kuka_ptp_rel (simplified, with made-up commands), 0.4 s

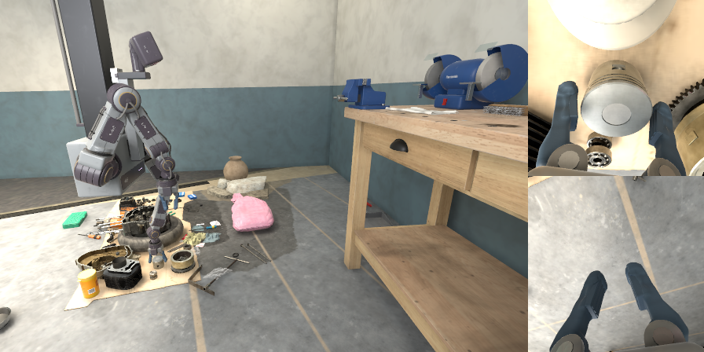R joints 157 -5 35 140 10 -19 -66, 239 -98 525, 0 -1 -100, 99 12 0, 20. L joints 24 17 22 55 -6 26 60, 29 257 45, 1 -1 -100, 100 0 1, 72. Torso joints 49. Base. Camera 534 -1153 969, 8 95 -30, 100 -9 -2

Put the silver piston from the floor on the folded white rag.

L: PTP_REL {A1 0.18, A2 0.15, A3 -0.10, A4 0.01, A5 -0.16, A6 -0.68, A7 -0.03}
L: GRIP(45.0)
